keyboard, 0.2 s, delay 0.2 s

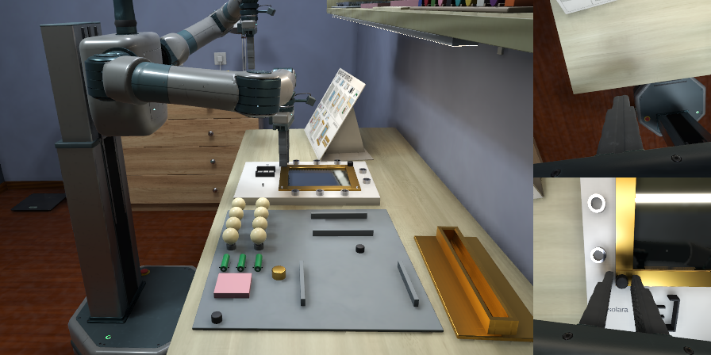R 43 466 1358, 0 100 0, -20 0 -98, 27. L -65 211 1752, 0 100 0, -5 0 -100, 0. Base. Camera 512, -1 36 93, 100 3 0

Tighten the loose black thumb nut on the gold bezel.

R> q24
